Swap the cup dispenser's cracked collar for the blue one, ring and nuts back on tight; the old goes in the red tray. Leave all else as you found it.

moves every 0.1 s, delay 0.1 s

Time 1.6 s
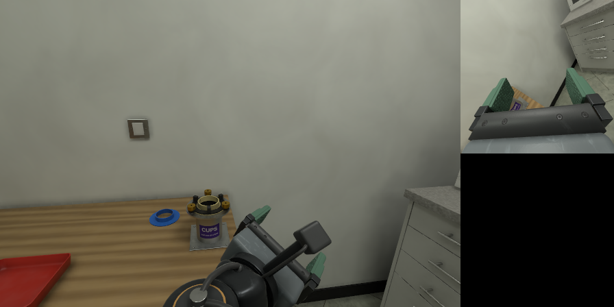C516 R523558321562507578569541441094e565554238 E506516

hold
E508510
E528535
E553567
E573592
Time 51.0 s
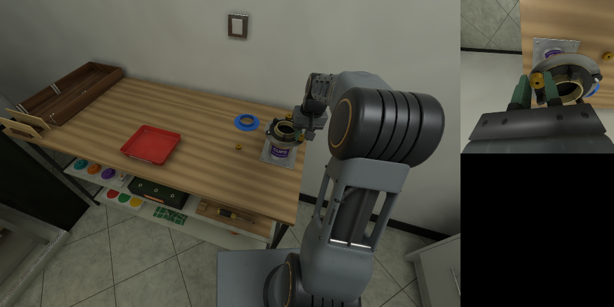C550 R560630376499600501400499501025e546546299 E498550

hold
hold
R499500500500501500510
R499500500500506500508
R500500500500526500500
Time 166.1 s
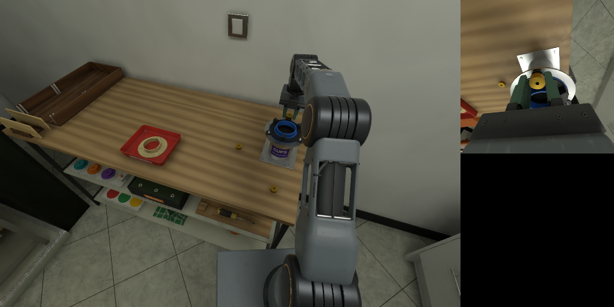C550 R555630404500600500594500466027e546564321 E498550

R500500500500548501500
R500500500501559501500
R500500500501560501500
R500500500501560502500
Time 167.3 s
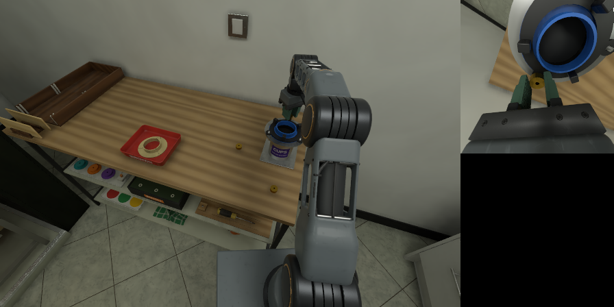C550 R555630404500600500405500469025e546564321 E498550

R500500501501560502500
R500500501501561502500
R500500501501561502500
R500500501501560502500
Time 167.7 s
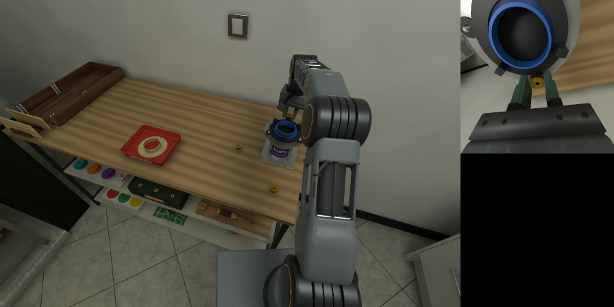C550 R555630404501600500417501555025e546564321 E498550

R500500501501560502500
R501500501501560502500
R501500500501561501500
R501500500501561501500
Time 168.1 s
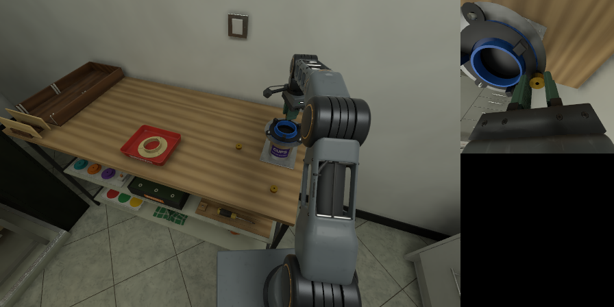C550 R555630404500600499491501600025e546564321 E498550

R501500500502560501500
R501500500501560500500
R501500500501561500500
R500500500501561501500
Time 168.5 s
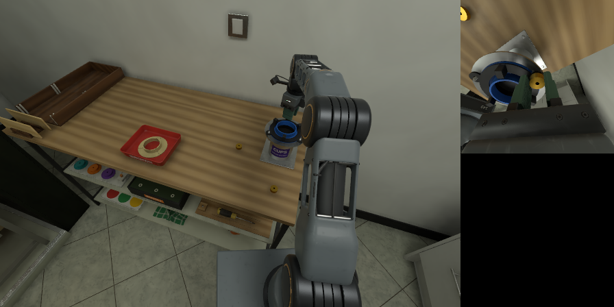C550 R555630404500600500572500569025e546564321 E498550

R500500500501556501500
R500500500500535501500
R500500500500513500500
hold
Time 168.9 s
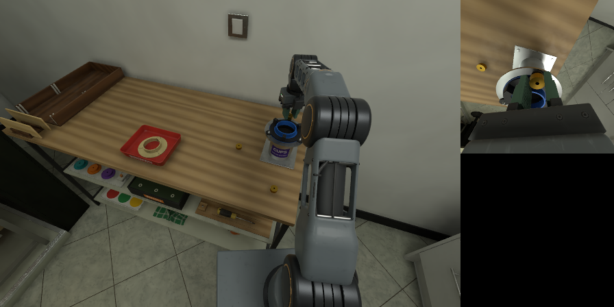C550 R555630404501600500599499512025e546564321 E498550

hold
R501499500500499500510
R501499500500494500508
R501499500500474500500
R500499500499452500500
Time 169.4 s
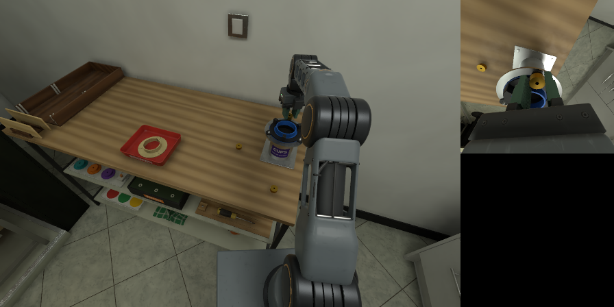C550 R555630404501600500599499515032e546564321 E498550

R499500500499442499500
R499500500500440499500
R500500500500439499500
R501500500500439499500
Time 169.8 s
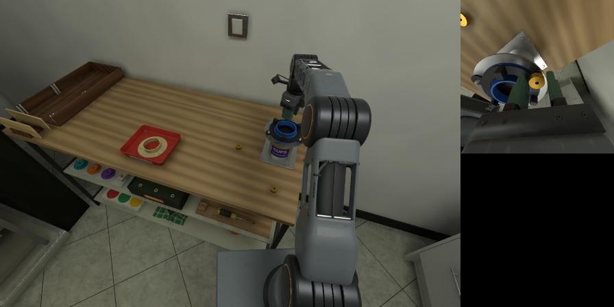C550 R555630404500600500568500573033e546564321 E498550

R500500500499440499500
R500500500499440499500
R500500500500440499500
R500500500500440499500
